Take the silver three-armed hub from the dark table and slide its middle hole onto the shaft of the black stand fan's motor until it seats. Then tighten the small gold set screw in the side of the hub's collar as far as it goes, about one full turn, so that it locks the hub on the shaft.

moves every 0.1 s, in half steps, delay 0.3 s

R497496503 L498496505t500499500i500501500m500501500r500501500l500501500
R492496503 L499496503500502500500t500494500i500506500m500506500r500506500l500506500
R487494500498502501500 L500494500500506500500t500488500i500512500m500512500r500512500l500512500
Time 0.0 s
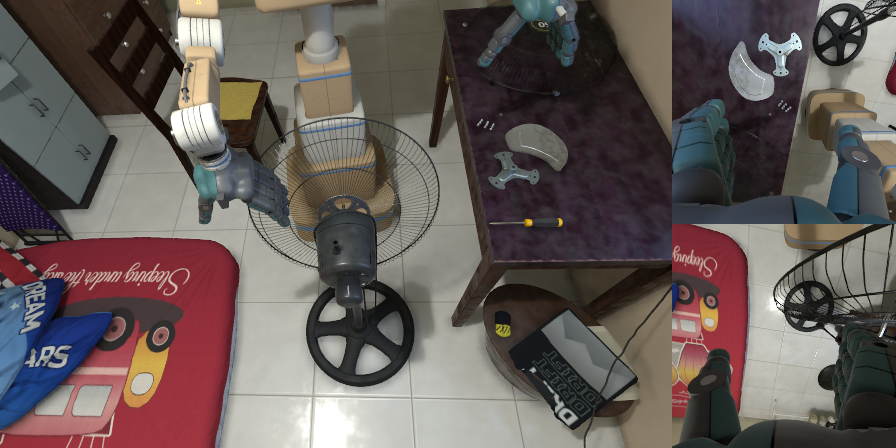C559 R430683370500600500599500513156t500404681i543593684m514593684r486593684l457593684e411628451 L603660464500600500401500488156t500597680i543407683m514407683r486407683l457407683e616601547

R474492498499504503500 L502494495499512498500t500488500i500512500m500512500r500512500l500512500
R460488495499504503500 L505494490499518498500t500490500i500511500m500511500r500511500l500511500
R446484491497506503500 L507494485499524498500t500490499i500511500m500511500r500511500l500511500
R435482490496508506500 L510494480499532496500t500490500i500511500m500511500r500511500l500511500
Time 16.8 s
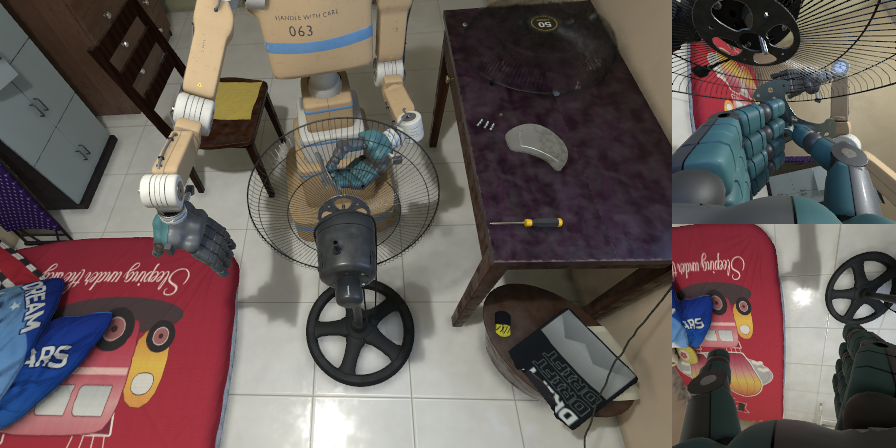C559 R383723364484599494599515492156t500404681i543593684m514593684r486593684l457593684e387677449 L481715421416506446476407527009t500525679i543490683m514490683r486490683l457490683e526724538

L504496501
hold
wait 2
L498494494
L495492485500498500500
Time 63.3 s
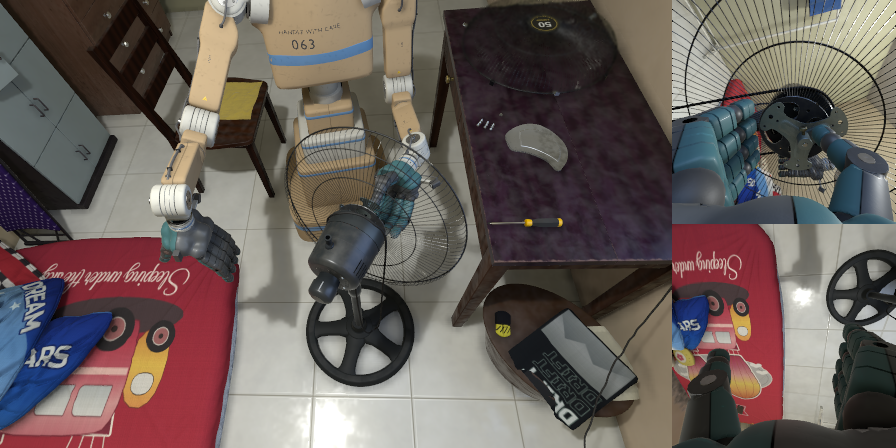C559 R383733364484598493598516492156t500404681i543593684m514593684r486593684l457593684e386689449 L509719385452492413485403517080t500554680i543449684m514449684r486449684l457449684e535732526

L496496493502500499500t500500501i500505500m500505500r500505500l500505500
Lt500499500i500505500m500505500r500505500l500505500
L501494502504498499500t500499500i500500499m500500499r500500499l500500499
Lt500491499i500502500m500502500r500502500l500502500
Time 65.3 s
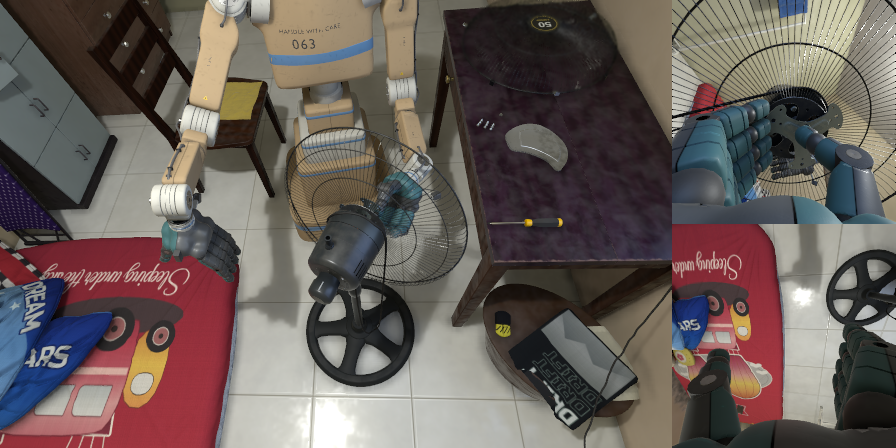C559 R383733364484598493598516492156t500404681i543593684m514593684r486593684l457593684e386689449 L510721384451474417492406534038t500531678i543468682m514468682r486468682l457468682e536732522

L498488513t500514501
Lm500501500
L499494504498500501500m500501500
Lt500501500
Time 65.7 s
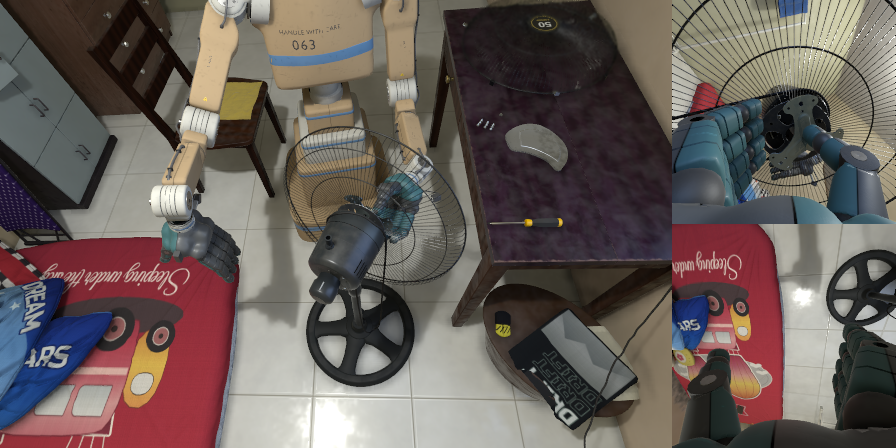C559 R383733364484598493598516492156t500404681i543593684m514593684r486593684l457593684e386689449 L510721384450474417493406534062t500546681i543458684m514458684r486458684l457458684e537732522

Lt500494500l500501500
R501496504 L503496501t500493500
Lt500493500
hold
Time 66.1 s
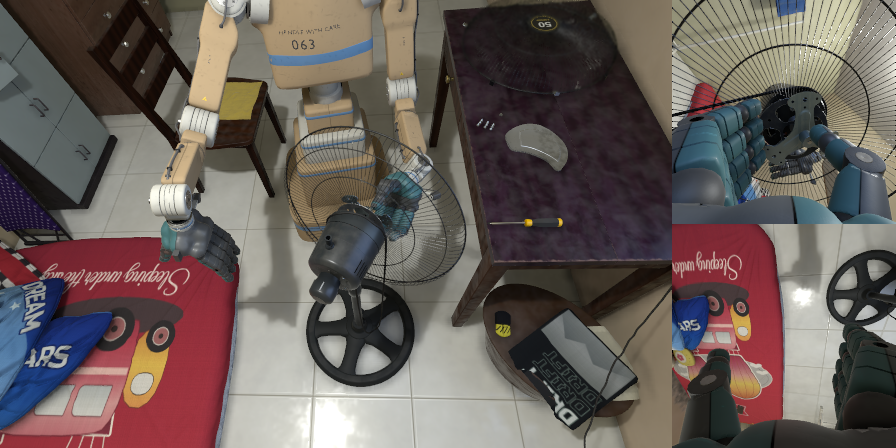C559 R383733364484598493598516492156t500404681i543593684m514593684r486593684l457593684e386689449 L510721384450473418492407535068t500552681i543458684m514458684r486458684l457458684e537732523

L501496504
L503496508l500502500
L504496511502500499500t500497499l500502499
R503494503 L504496518506498498500t500498499
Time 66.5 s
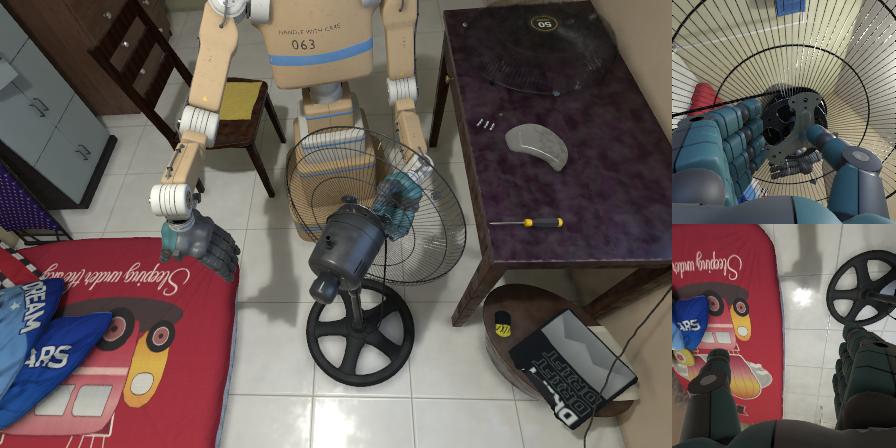C559 R383733364484598493598516493156t500404681i543593684m514593684r486593684l457593684e386689449 L510721384450473418492407535062t500546681i543458684m514458684r486458684l457458684e537732523

L502494525511498496500t500503500i500497500m500497500r500497500l500497500
L495490527519496494500t500509500i500491500m500491500r500491500l500491500
L488484525524494490500t500511500i500490500m500490500r500490500l500490500
L484480520522494490500
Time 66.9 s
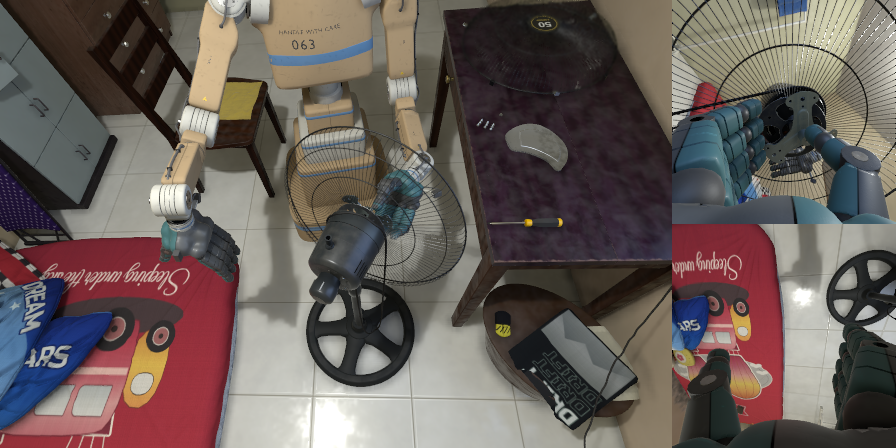C559 R383733364484598493598516492156t500404681i543593684m514593684r486593684l457593684e386689449 L511721387450476417491406532059t500544680i543459684m514459684r486459684l457459684e536732527

L481480517520494491500
L481484506516496492500
R501496502 L485488499511498496500
L488494489
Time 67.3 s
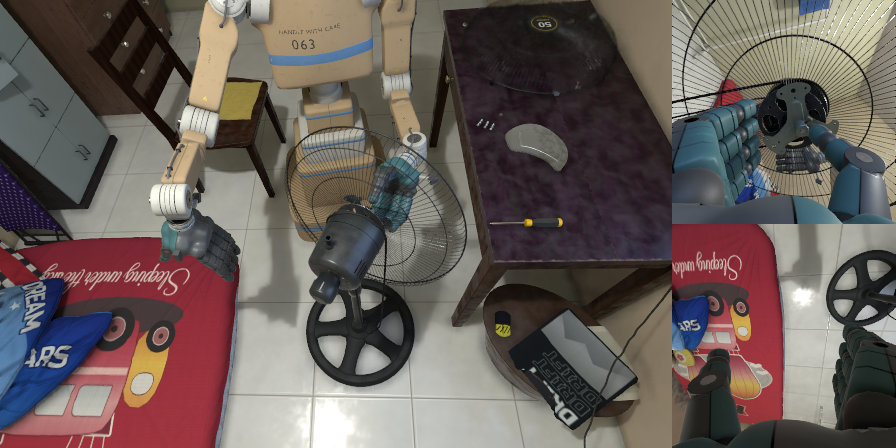C559 R383733364484598493598516492156t500404681i543593684m514593684r486593684l457593684e386689449 L508718392453494412483403516078t500553680i543449684m514449684r486449684l457449684e529733533

L493498486
L500500487
R501496504 L506500492
L511502496
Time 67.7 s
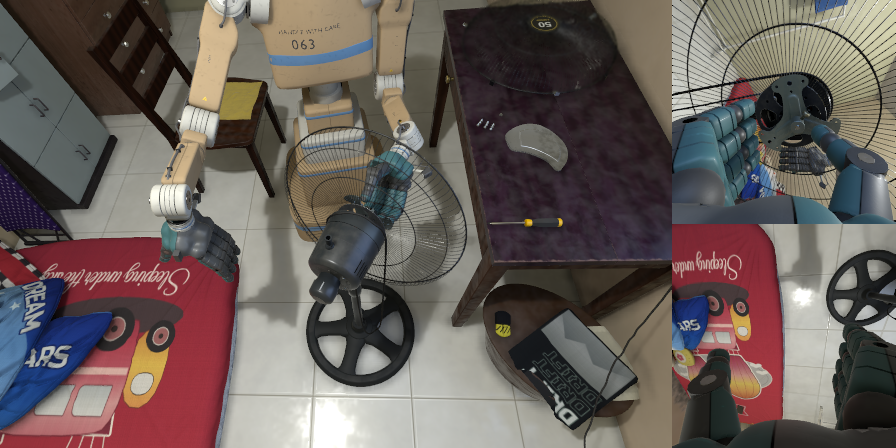C559 R383733364484598493598516493156t500404681i543593684m514593684r486593684l457593684e386689449 L504717390455502411480402508080t500554680i543449684m514449684r486449684l457449684e526733531

L514500497
L514500497
L511498496500498500500
L511500496
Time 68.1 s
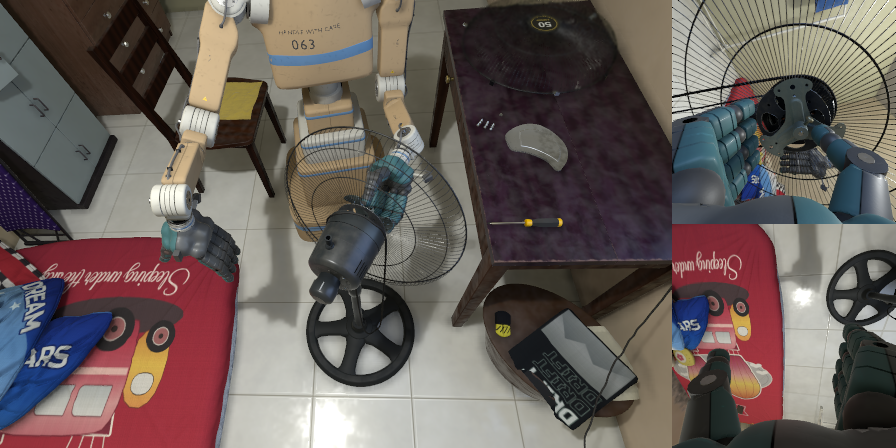C559 R383733364484598493598516492156t500404681i543593684m514593684r486593684l457593684e386689449 L506718388454501411480402509080t500555680i543449684m514449684r486449684l457449684e529733529

L511500496
L511502496
L512502498
L511500501
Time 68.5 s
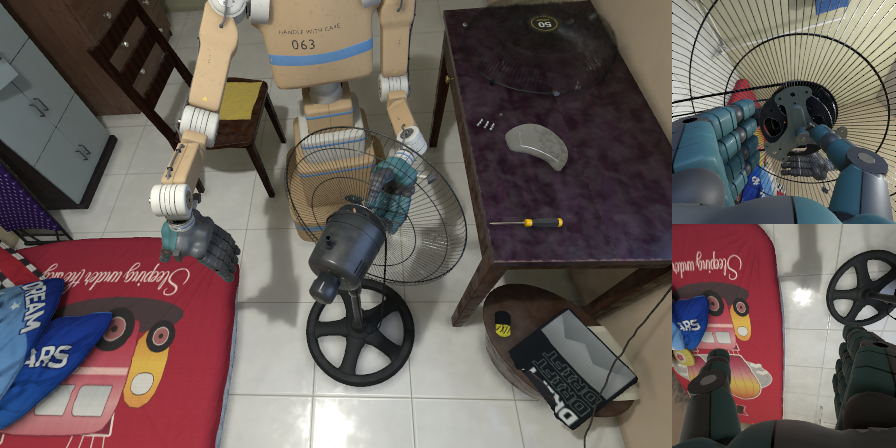C559 R383733364484598493598516492156t500404681i543593684m514593684r486593684l457593684e386689449 L508718387455502411480402508080t500555680i543449684m514449684r486449684l457449684e531733528

L509498501
L506496504
L504494505
hold
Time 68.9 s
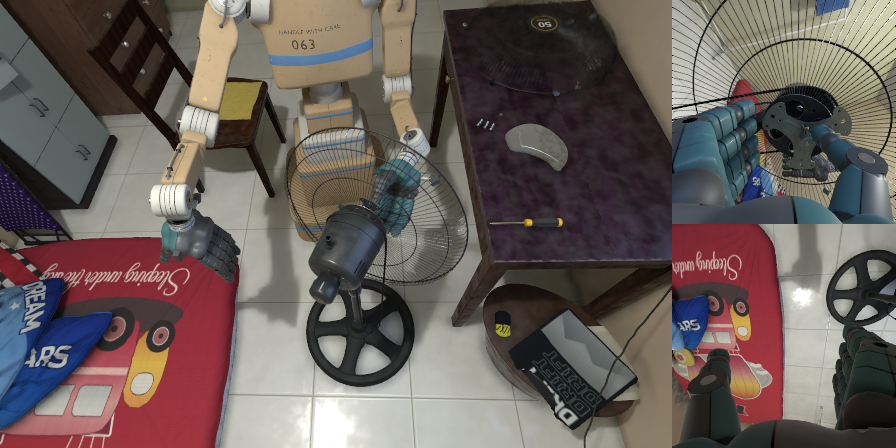C559 R383733364484598493598516492156t500404681i543593684m514593684r486593684l457593684e386689449 L510719386455502411480402508080t500555680i543449684m514449684r486449684l457449684e533733528

hold
hold
hold
hold
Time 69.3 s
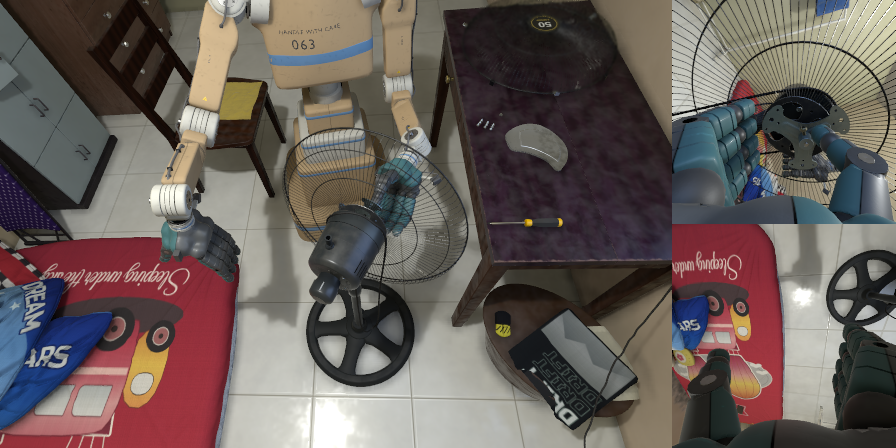C559 R383733364484598493598516492156t500404681i543593684m514593684r486593684l457593684e386689449 L511719387455502411480402508080t500555680i543449684m514449684r486449684l457449684e534733528

hold
hold
hold
hold
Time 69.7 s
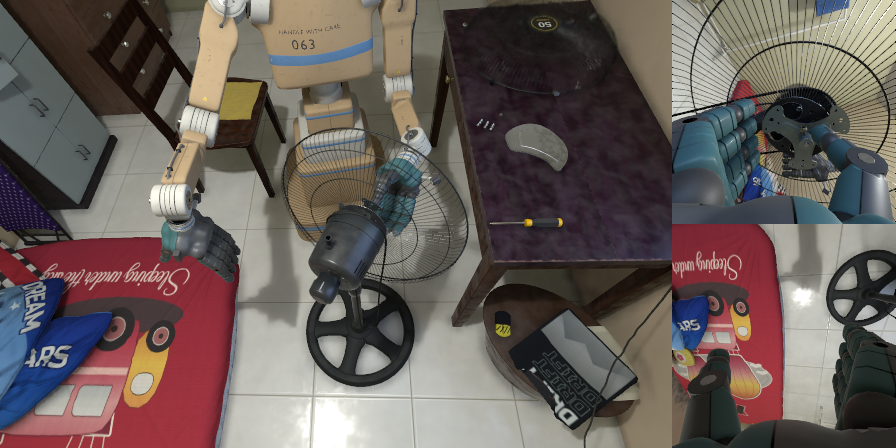C559 R383733364484598493598516492156t500404681i543593684m514593684r486593684l457593684e386689449 L511719387455502411480402508080t500555680i543449684m514449684r486449684l457449684e534733528

L497500499492502509500t500499500i500501500m500501500r500501500l500501500
L492504496487504519500t500497500
L494508494485504524500t500499500
L496504493484504522500
L495502491
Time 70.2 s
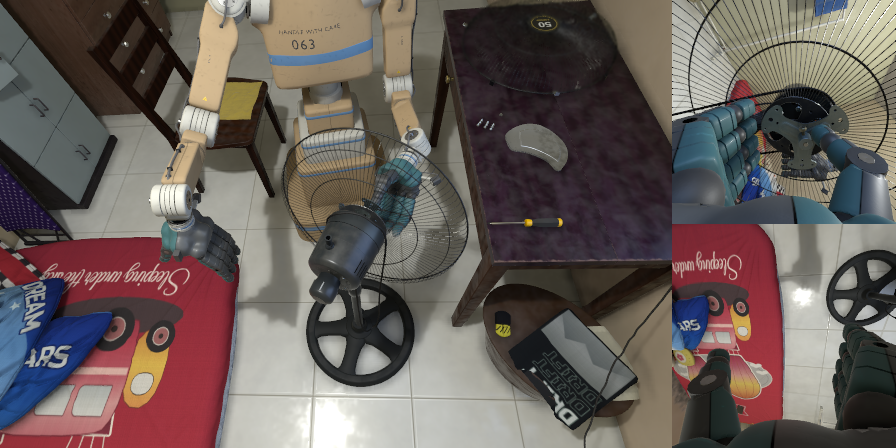C559 R383733364484598493598516492156t500404681i543593684m514593684r486593684l457593684e386689449 L510719386454497411485402512080t500555680i543449684m514449684r486449684l457449684e533733528

L494496489t500497500i500503500m500503500r500503500l500503500
L496494495502500499500t500495500i500505500m500505500r500505500l500505500
L500496500t500495500i500505500m500505500r500505500l500505500
L501498502504498499500t500499500i500505500m500505500r500505500l500505500
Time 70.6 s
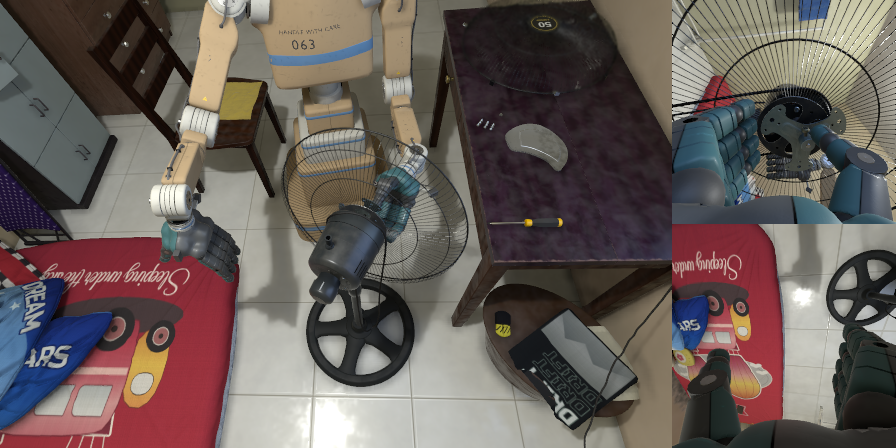C559 R383733364484598493598516492156t500404681i543593684m514593684r486593684l457593684e386689449 L508720384453483413497402520078t500554680i543450684m514450684r486450684l457450684e533732525

L501498502t500492500i500502500m500502500r500502500l500502500
L501498504498500501500t500481497i500506499m500506499r500506499l500506499
L501500504494502502500t500470493i500510498m500510498r500510498l500510498
L503502503492502503500t500471493i500511498m500511498r500511498l500511498
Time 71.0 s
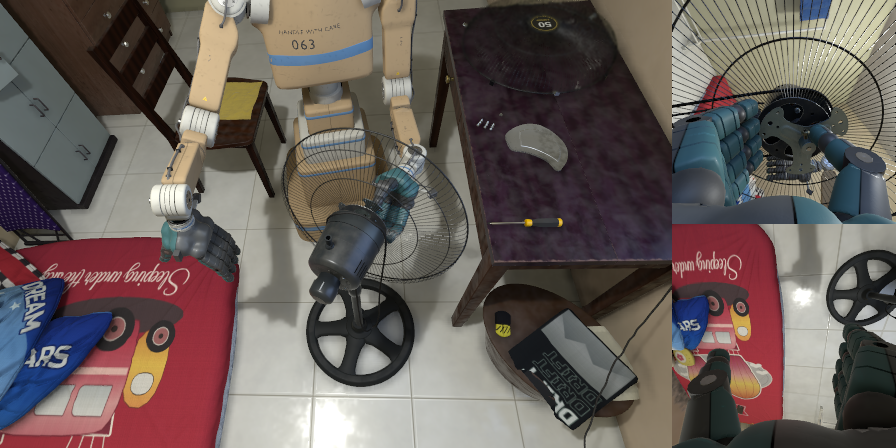C559 R383733364484598493598516492156t500404681i543593684m514593684r486593684l457593684e386689449 L508720383454486413496402518071t500551680i543455684m514455684r486455684l457455684e532732525

L504504505492502503500t500469493i500513498m500514498r500514498l500513498
L501506504491502503500t500472494r500513498
L497506499491500503500t500477496i500510499l500510499
Lt500487498i500506500m500506500r500506500l500506500
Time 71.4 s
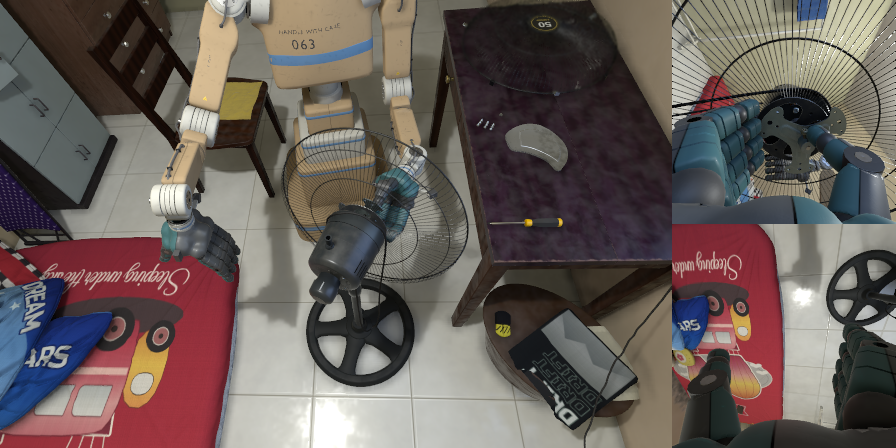C559 R383733364484598493598516492156t500404681i543593684m514593684r486593684l457593684e386689449 L508720384453481414499403522063t500545679i543457683m514457683r486457683l457457683e533732525

R501498502 Lt500493499i500503500m500503500r500503500l500503500
Lt500496501i500501501m500501501r500501501l500501501
Lt500498501i500499501m500499501r500499501l500499501
L496496493t500501501i500498501m500498501r500498501l500498501
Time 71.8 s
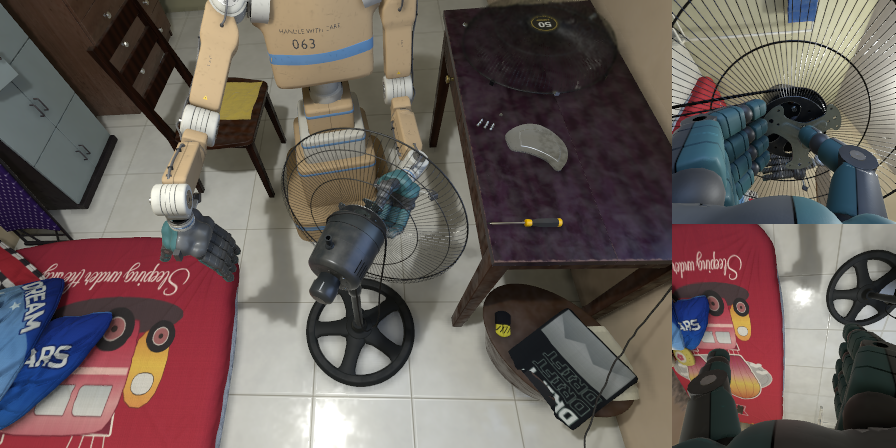C559 R383733364484598493598516492156t500404681i543593684m514593684r486593684l457593684e386689449 L509721385454475415501404527045t500536678i543466682m514466682r486466682l457466682e533732525

L497496499t500502501
L499494504499500498500i500497501m500497501r500497501l500497501
R499496503 L503494509t500503501
L504494511498502501500i500498500m500498500r500498500l500498500
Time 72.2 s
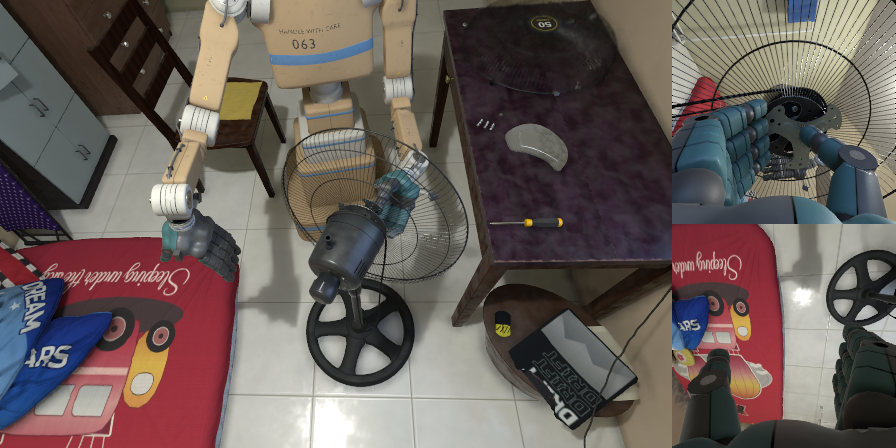C559 R384733364484598493598516492156t500404681i543593684m514593684r486593684l457593684e386689449 L509721385454475415501404527045t500537679i543466683m514466683r486466683l457466683e533732525

L504492511t500506501i500496500m500496500r500496500l500496500
L503494508502500499500t500511501i500490500m500490500r500490500l500490500
L499492503507500496500t500514500i500487500m500487500r500487500l500487500
L499490498511498494500
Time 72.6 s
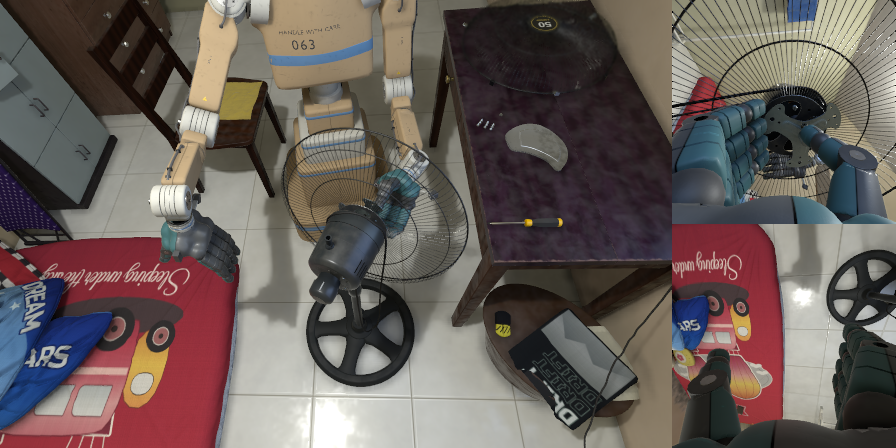C559 R383733364484598493598516492156t500404681i543593684m514593684r486593684l457593684e386689449 L509721387453475415501404528050t500539680i543463684m514463684r486463684l457463684e534732526

L501492497509498497500
hold
hold
hold
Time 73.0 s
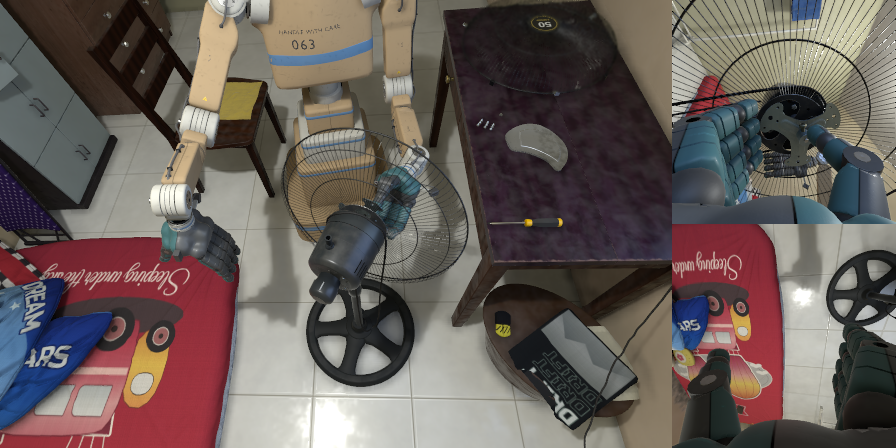C559 R383733364484598493598516492156t500404681i543593684m514593684r486593684l457593684e386689449 L509720386453481414498403522074t500551680i543451684m514451684r486451684l457451684e533733527

L497496497501500502500
L493496492503500503500
L492494488505500502500
L494496487t500497500i500503500m500503500r500503500l500503500
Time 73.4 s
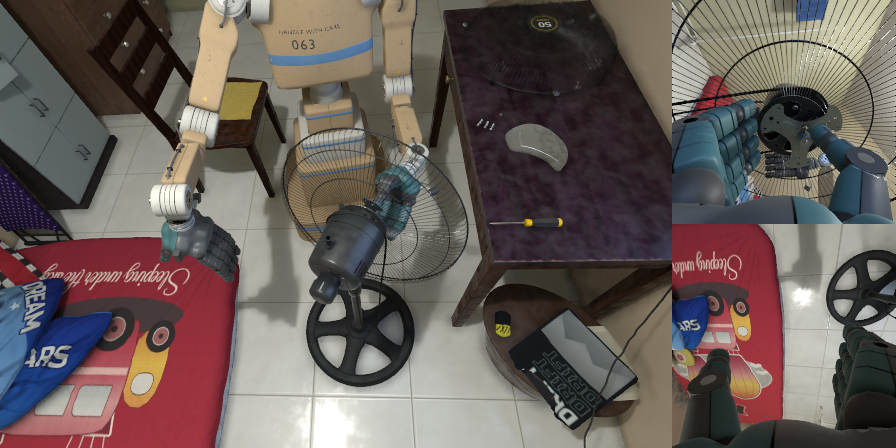C559 R383733364484598493598516492156t500404681i543593684m514593684r486593684l457593684e386689449 L509720386453482413498402521077t500553680i543450684m514450684r486450684l457450684e533733527

L496496493502500499500t500495500i500505500m500505500r500505500l500505500
L499496498i500505500m500505500r500505500l500505500
L501496502504500499500t500499500i500500499m500500499r500500499l500500499
Lt500489499i500503499m500503499r500503499l500503499
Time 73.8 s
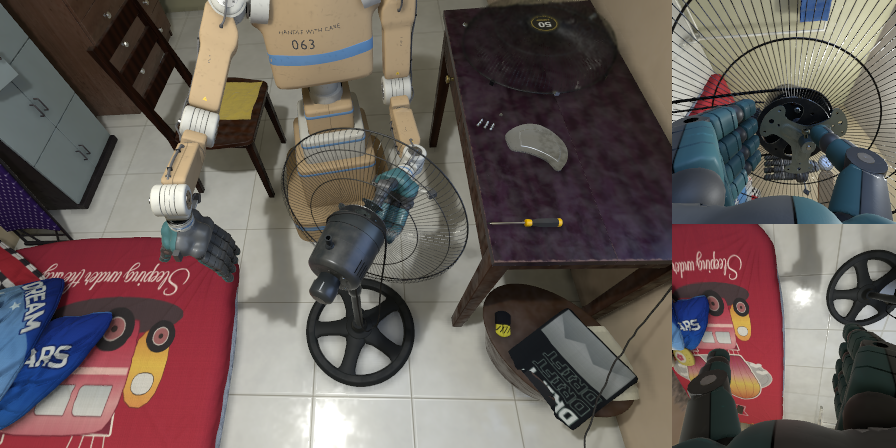C559 R383733364484598493598516492156t500404681i543593684m514593684r486593684l457593684e386689449 L508720383453484413499402518074t500552680i543452684m514452684r486452684l457452684e532732525

L501498504498500501500t500478496i500508499m500508499r500508499l500508499
L501500504492500503500t500469493i500512499m500512499r500512499l500512499
L502504506491500503500t500472494
L502506506489502504500t500470493i500513498m500514498r500514498l500513498
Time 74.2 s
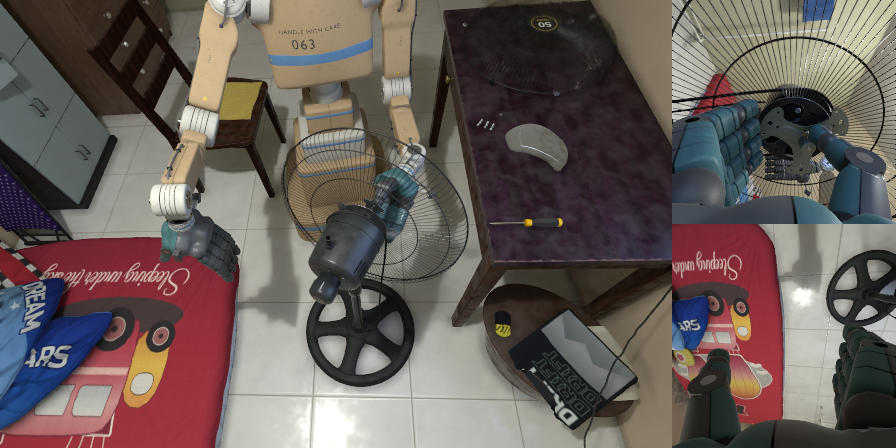C559 R383733364484598493598516492156t500404681i543593684m514593684r486593684l457593684e386689449 L508720383453485413499402518068t500548680i543455683m514455683r486455683l457455683e532732525

L499506503489502504500t500474495m500512499r500512499
R501498502 L497504497491500503500t500484497i500507499m500507499r500507499l500507499
L496502495494500500500t500490499i500505500m500505500r500505500l500505500
Lt500496501i500502501m500502501r500502501l500502501
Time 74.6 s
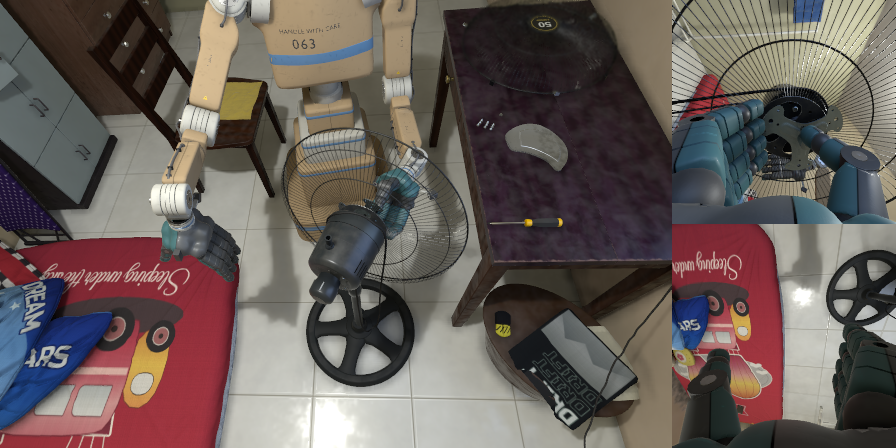C559 R384732364484598493598516492156t500404681i543593684m514593684r486593684l457593684e386689449 L509721385454476415503403525046t500535677i543464682m514464682r486464682l457464682e533732525

L496496493t500500501i500500501m500500501r500500501l500500501
Lt500502502i500498501m500498501r500498501l500498501
hold
L497494499t500506502i500494501m500494501r500494501l500494501
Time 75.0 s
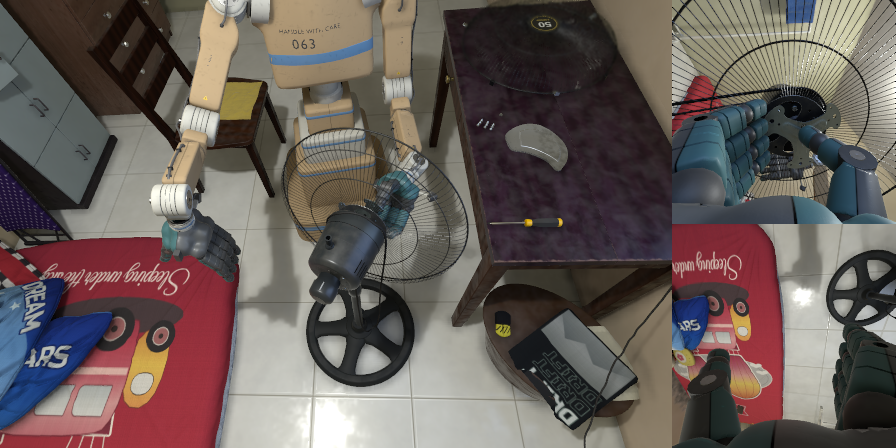C559 R384733364484598493598516492156t500404681i543593684m514593684r486593684l457593684e386689449 L509722385454473415504404528044t500536678i543466683m514466683r486466683l457466683e533732525

L499492504t500500501i500500501m500500501r500500501l500500501
L503492509t500500501i500501500m500501500r500501500l500501500
R499494504 L505492513
L504494511502500499500t500504501i500497500m500497500r500497500l500497500
L502492506504500499500t500511500i500490500m500490500r500490500l500490500
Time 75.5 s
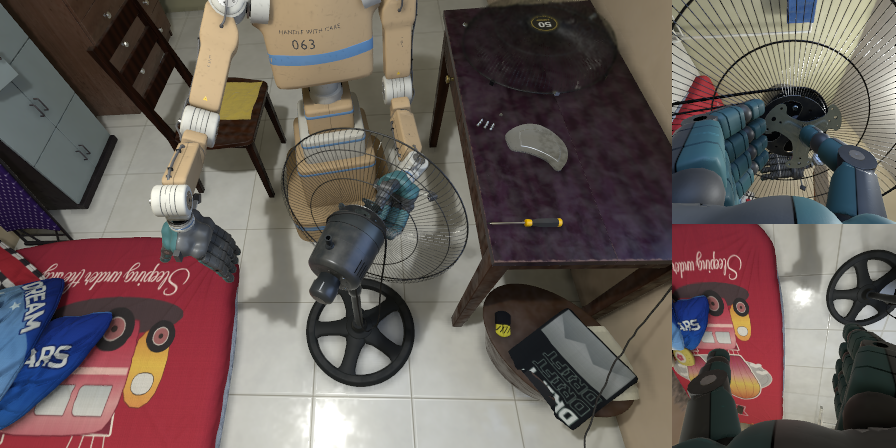C559 R383733364484598494598516492156t500404681i543593684m514593684r486593684l457593684e386689449 L509722386454474415503404528047t500537680i543464684m514464684r486464684l457464684e533732526

L500492500509500497500t500516500i500486500m500486500r500486500l500486500
L499492498513500495500i500488500m500488500r500488500l500488500
L500492500
L503494501502498499500
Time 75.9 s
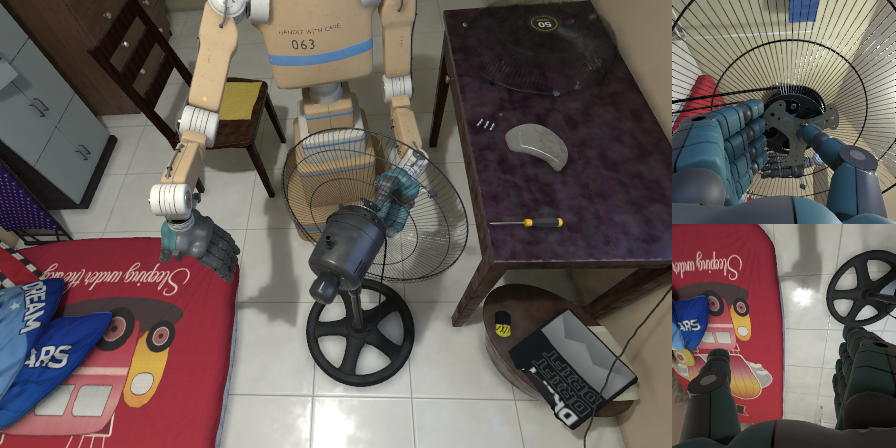C559 R383733364484598493598516492156t500404681i543593684m514593684r486593684l457593684e386689449 L509721387453478414502403524062t500544680i543457683m514457683r486457683l457457683e533733527

hold
hold
L501494496497500492500
L500492487496500489500
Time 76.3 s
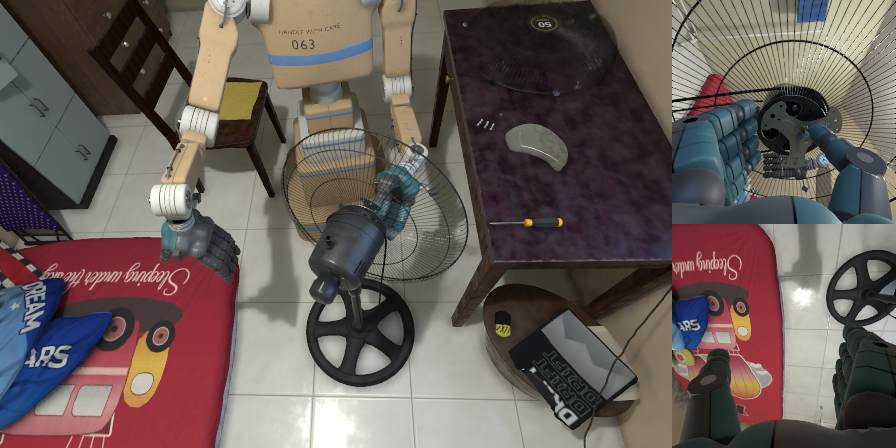C559 R383733364484598493598516492156t500404681i543593684m514593684r486593684l457593684e386689449 L509720387454482413500402520077t500553680i543450683m514450683r486450683l457450683e533733528

L497492486499500492500
L495494487t500497500i500503500m500503500r500503500l500503500
L496494493501500497500t500495500i500505500m500505500r500505500l500505500
Li500505500m500505500r500505500l500505500
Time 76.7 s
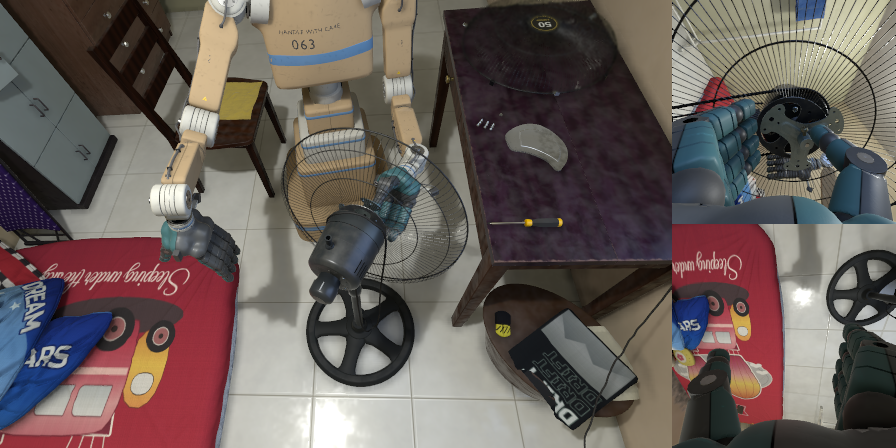C559 R383733364484598493598516492156t500404681i543593684m514593684r486593684l457593684e386689449 L509720384453483413495403522077t500553680i543450683m514450683r486450683l457450683e534732525

L501496504502498499500t500499500i500501500m500501500r500501500l500501500
Lt500492500i500502500m500502500r500502500l500502500
L501498504498500501500t500481497i500507499m500507499r500507499l500507499
L501500504494502502500t500470493i500512498m500512498r500512498l500512498
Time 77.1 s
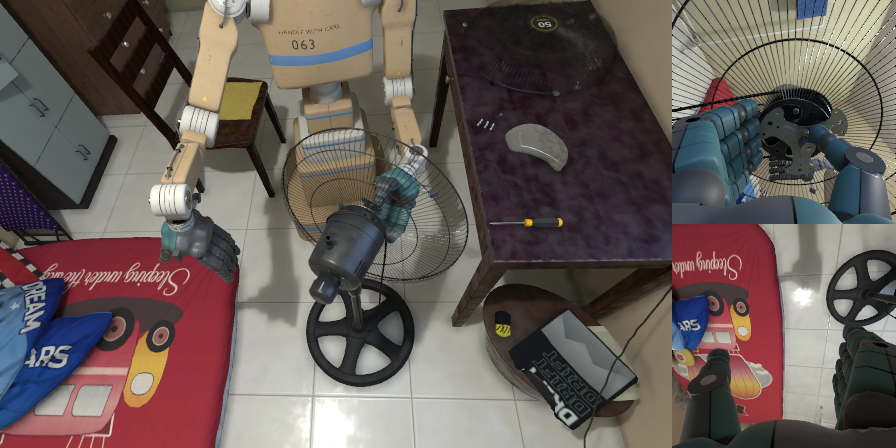C559 R383733364484598493598516492156t500404681i543593684m514593684r486593684l457593684e386689449 L508719383453485413493402521071t500551680i543454684m514454684r486454684l457454684e533732525

L504504505491502503500t500471493
L503506503489502504500t500471493i500514498m500514498r500514498l500514498
L500506500491502503500t500476495
L496502495491502503500t500486498i500508500m500508500r500508500l500508500
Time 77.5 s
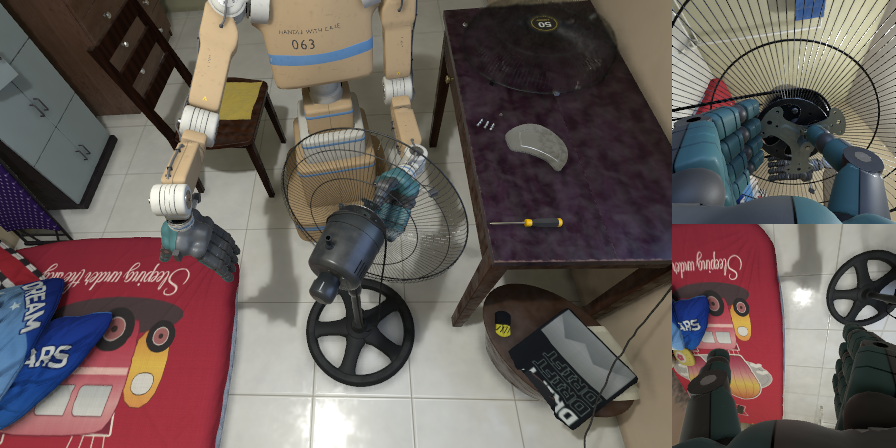C559 R383733364484598493598516492156t500404681i543593684m514593684r486593684l457593684e386689449 L509719384453481414495403524061t500544679i543457683m514457683r486457683l457457683e534732525

R501498502 L496500495t500491499i500504500m500504500r500504500l500504500
Lt500495500i500501501m500501501r500501501l500501501
Lt500498501i500499501m500499501r500499501l500499501
Lt500500501i500498501m500498501r500498501l500498501
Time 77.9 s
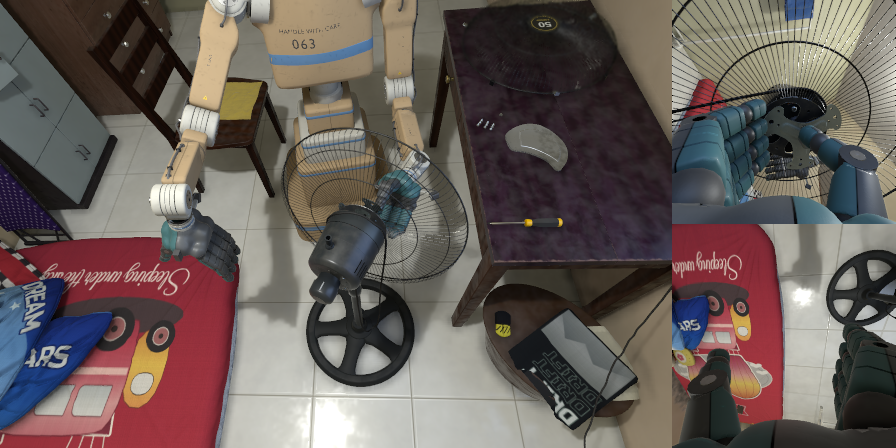C559 R383733364484598493598516492156t500404681i543593684m514593684r486593684l457593684e386689449 L510721385453474416498405530045t500537678i543466682m514466682r486466682l457466682e534732524

L496494495t500501501i500497501m500497501r500497501l500497501
L498494501t500502501
L500492506t500503501i500496501m500496501r500496501l500496501
L503494509t500506500i500494500m500494500r500494500l500494500
L504494511t500506500m500495500
R501494504 L506494511500500500500t500507500i500494500m500494500r500494500l500494500
